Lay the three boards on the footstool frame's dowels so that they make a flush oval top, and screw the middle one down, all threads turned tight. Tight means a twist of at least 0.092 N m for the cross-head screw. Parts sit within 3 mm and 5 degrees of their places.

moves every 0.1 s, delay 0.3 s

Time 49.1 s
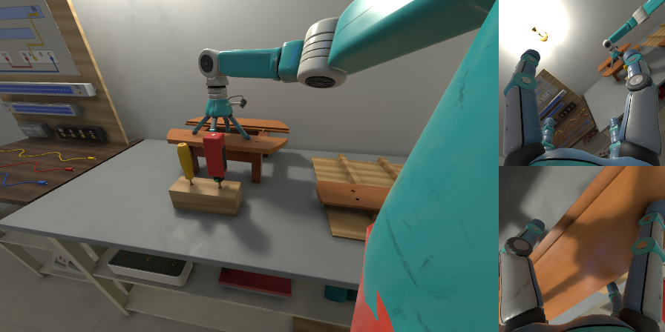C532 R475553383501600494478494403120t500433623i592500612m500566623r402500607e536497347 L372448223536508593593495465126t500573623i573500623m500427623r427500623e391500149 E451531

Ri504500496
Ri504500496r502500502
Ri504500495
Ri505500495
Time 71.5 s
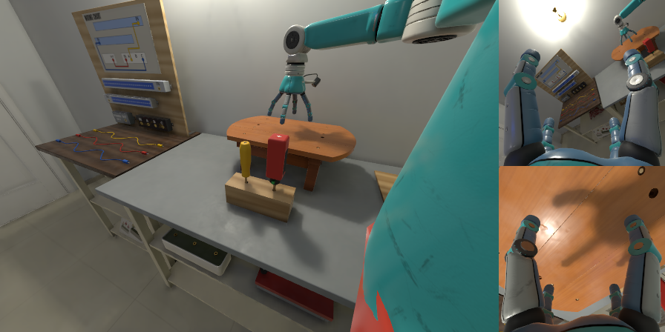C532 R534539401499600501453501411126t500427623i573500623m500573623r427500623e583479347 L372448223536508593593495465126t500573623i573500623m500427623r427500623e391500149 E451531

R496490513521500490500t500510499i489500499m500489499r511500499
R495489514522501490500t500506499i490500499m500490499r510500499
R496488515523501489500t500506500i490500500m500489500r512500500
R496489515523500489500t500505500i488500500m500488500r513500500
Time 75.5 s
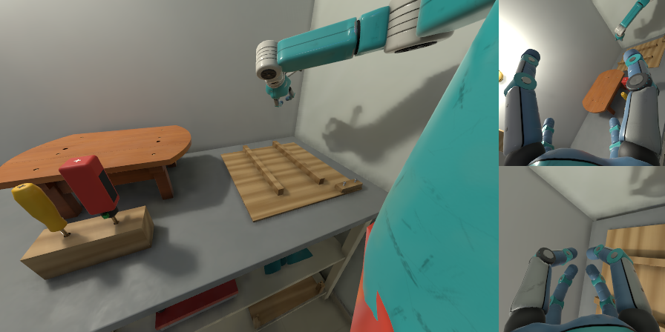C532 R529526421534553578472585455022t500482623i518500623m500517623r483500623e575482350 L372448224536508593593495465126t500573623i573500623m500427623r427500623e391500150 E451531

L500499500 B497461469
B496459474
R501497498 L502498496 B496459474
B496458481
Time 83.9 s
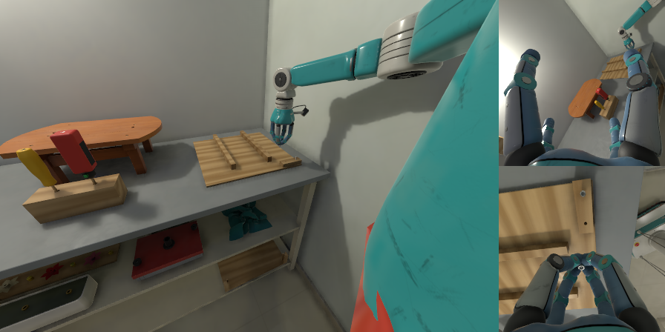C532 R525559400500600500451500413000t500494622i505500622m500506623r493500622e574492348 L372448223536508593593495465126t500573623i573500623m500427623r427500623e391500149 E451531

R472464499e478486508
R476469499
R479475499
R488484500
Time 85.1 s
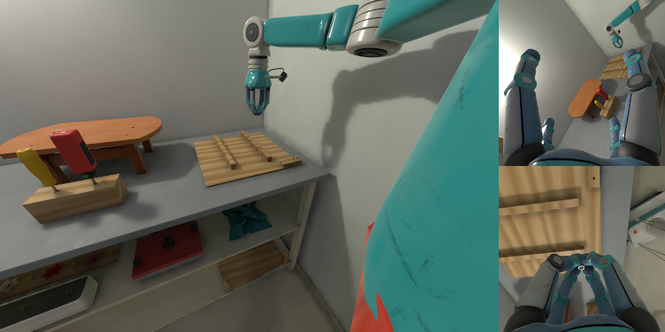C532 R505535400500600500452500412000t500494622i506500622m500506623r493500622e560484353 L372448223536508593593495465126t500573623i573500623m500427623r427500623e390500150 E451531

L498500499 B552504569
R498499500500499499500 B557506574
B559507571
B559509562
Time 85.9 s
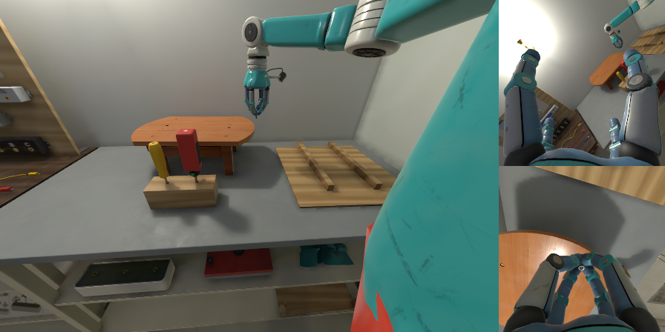C532 R505535399501600500453500412000t500494622i506500622m500506623r493500622e560484352 L372448223536508593593495465126t500573623i573500623m500427623r427500623e391500149 E451531

B511515486
Ri493501496
hold
hold
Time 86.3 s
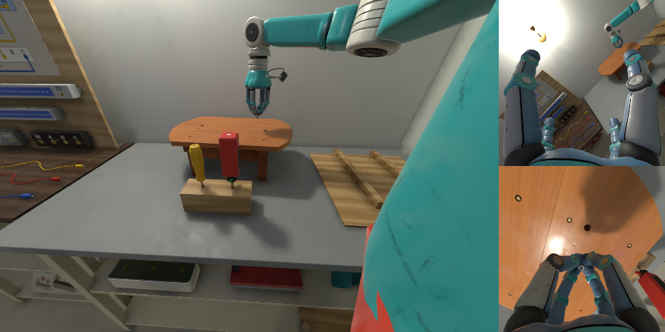C532 R506535399500600500452500412000t500494622i506500622m500506622r493500622e561484352 L372448223536508593593494465126t500573623i573500623m500427623r427500623e392500149 E451531

hold
hold
hold
R501498499
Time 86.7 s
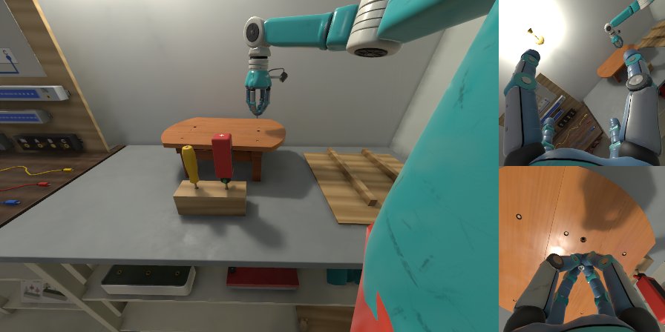C532 R506535400500600500452500412000t500494622i506500622m500506622r493500622e561484352 L372448223536508593593495465126t500573623i573500623m500427623r427500623e391500149 E451531

hold
hold
R504502498 B500500500
R507506496
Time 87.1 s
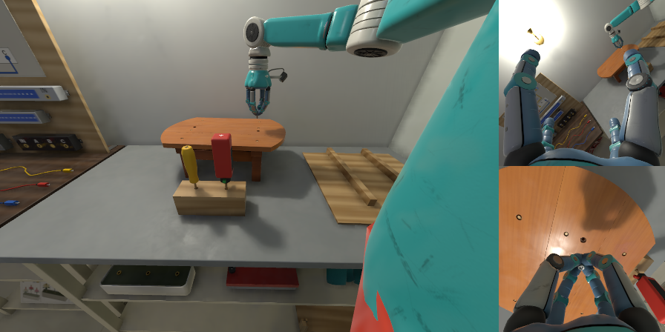C532 R506535400500600500452500412000t500494622i506500622m500506622r493500622e561484352 L372448223536508593593495465126t500573623i573500623m500427623r427500623e391500149 E451531

R506510496500501500500
R505511497
R502507498
hold
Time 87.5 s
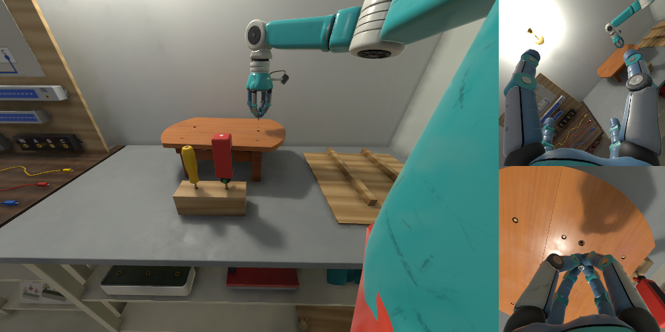C532 R507538399500600500451500413000t500494622i506500622m500506622r493500622e563485352 L372448223536508593593495465126t500573623i573500623m500427623r427500623e391500149 E451531

hold
hold
hold
hold
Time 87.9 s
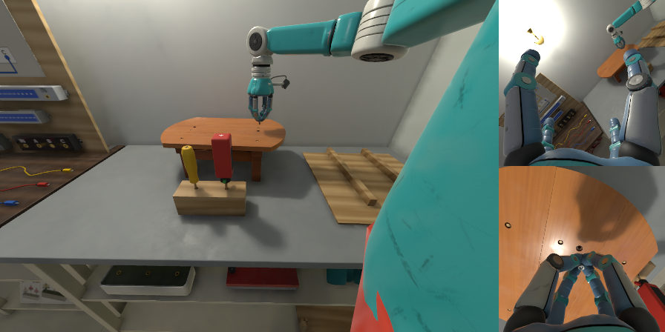C532 R508540398500600500451500413000t500494622i506500622m500506622r493500622e563486351 L372448223536508593593495465126t500573623i573500623m500427623r427500623e391500149 E451531

R500501500
R499503500
R499504501t500510494i493501497
R500504501
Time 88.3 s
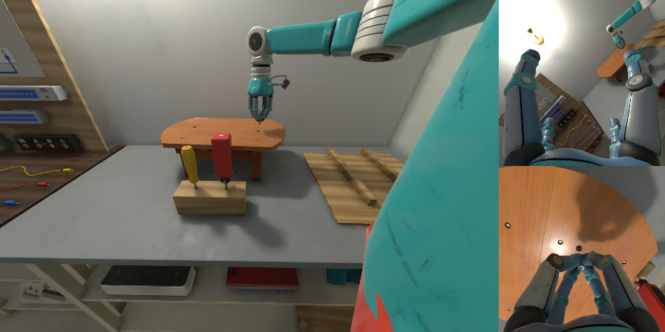C532 R508540398500600500451500413000t500494622i506500622m500506622r493500622e563486351 L372448223536508593593495465126t500573623i573500623m500427623r427500623e391500149 E451531

R500503501
R500503500
R499504500
R500504500
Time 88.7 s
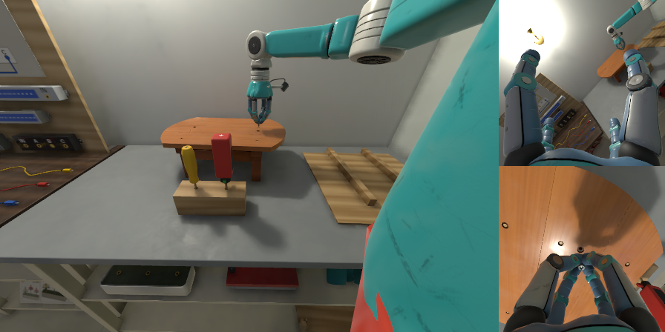C532 R507542399500600500451500413000t500494622i506500623m500506622r493500622e562487351 L372448223536508593593495465126t500573623i573500623m500427623r427500623e391500149 E451531

R500504500
R500504500
R501504500
R501504500
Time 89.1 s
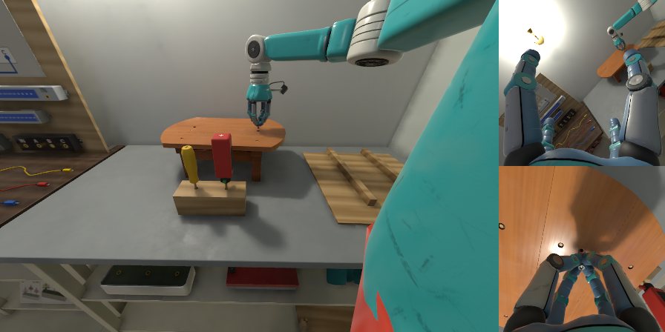C532 R507545399500600500451500413000t500494622i506500623m500506622r493500622e561488351 L372448223536508593593495465126t500573623i573500623m500427623r427500623e391500149 E451531

R501504499
R501503499
R500503499
R500503500
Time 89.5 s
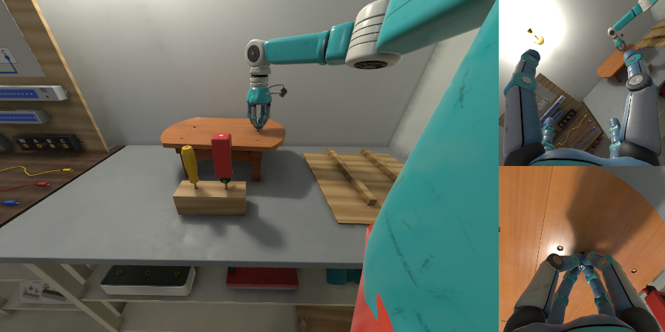C532 R507547399500600500451500413000t500494622i506500623m500506622r493500622e561490351 L372448223536508593593495465126t500573623i573500623m500427623r427500623e391500149 E451531

hold
Rm499486491r511501494
hold
hold
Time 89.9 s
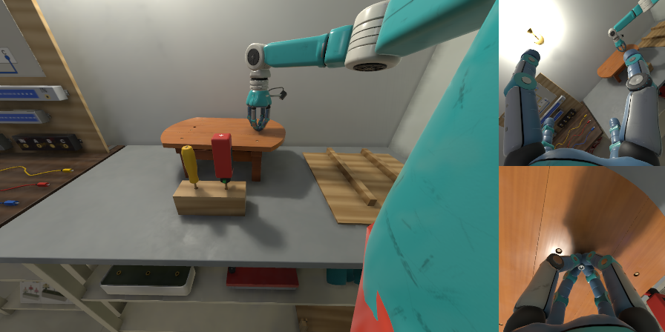C532 R507549399500600500451500413000t500494622i506500623m500506622r493500622e561490351 L372448223536508593593495465126t500573623i573500623m500427623r427500623e391500149 E451531

Rt500505497i496500498m500493496r506500497
Rt500499500i500500501m500499500r501500500
Rt500498500i502500500m500501500r499500500
Rt500497500i503500500m500503500r497500500
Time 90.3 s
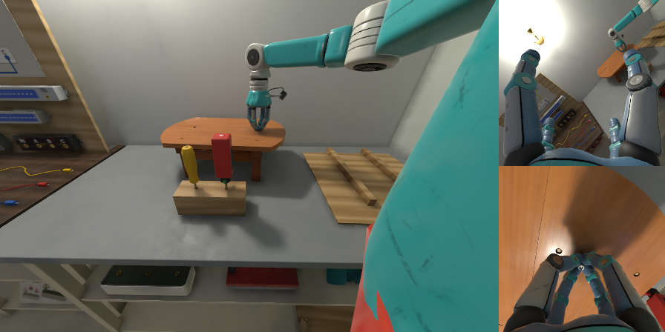C532 R507549399500600500451500413000t500494622i506500623m500506623r493500623e561490351 L372448223536508593593495465126t500573623i573500623m500427623r427500623e391500149 E451531

Rt500497499i504500499m500504499r496500499
Rt500493500i508500500m500508500r492500500
Rr494500500
hold
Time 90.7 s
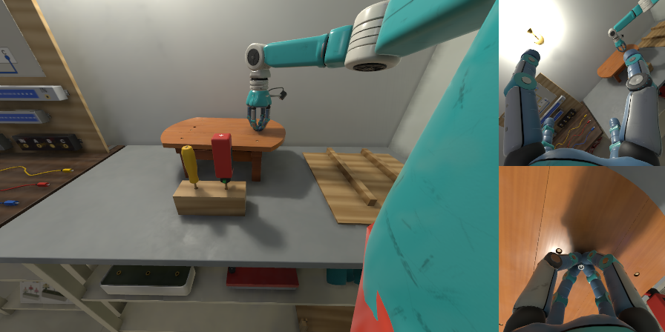C532 R507549399500600500451500413004t500491622i508500623m500508623r491500623e561490351 L372448223536508593593495465126t500573623i573500623m500427623r427500623e391500149 E451531

Ri503500500
hold
Rm500501500
hold
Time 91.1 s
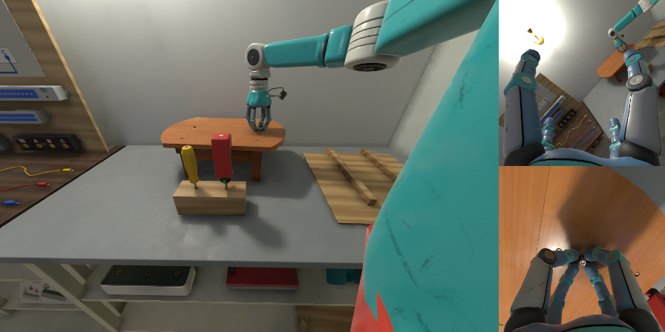C532 R507549399500600500451500413017t500485623i515500623m500515623r485500623e561490351 L372448223536508593593495465126t500573623i573500623m500427623r427500623e391500149 E451531

hold
R502483499502500501500t500498500i502500500m500502500r498500500
R504468499506501502500
R510468498514503504500
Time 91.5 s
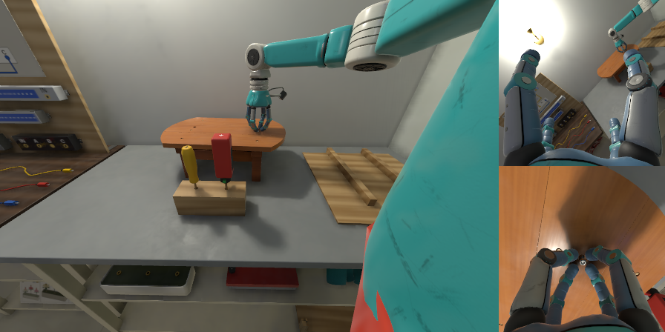C532 R507549399500600500451500413018t500484623i516500623m500516623r484500623e561490351 L372448223536508593593495465126t500573623i573500623m500427623r427500623e391500149 E451531

R515477496521504505500
R518484495524505507500
R517490496525505508500
R516494496525504508500
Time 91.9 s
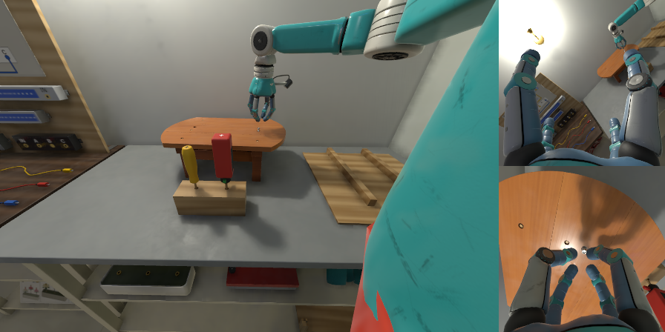C532 R509538399496599516449511415022t500483623i517500623m500517623r483500623e569485351 L372448223536508593593495465126t500573623i573500623m500427623r427500623e391500149 E451531

R516496496524504509500
R516497496524504509500
R516498496523504509500
R514498497520503509500
